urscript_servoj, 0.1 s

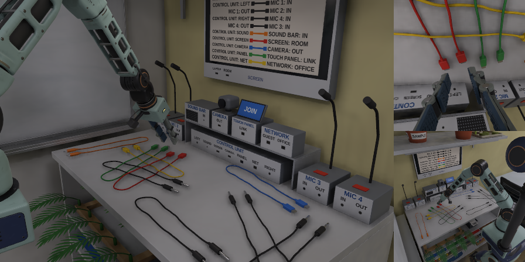R joints -25 41 -2 102 -5 2 7, 636 258 903, 53 21 -82, -37 93 0, 36. Torso joints 368. Base. Camera -4 -707 1309, 59 74 -32, 78 -62 0
servoj([-0.4380, 0.7145, -0.0352, 1.7888, -0.0793, 0.0284, 0.1152])
rq_move(188)
set_torso([0.368])
set_base([0.000, 0.000, 0.0000])

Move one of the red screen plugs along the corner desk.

servoj([-0.4158, 0.7569, -0.0071, 1.7599, -0.0948, 0.0155, 0.0983])
set_base([0.000, 0.000, -0.0001])
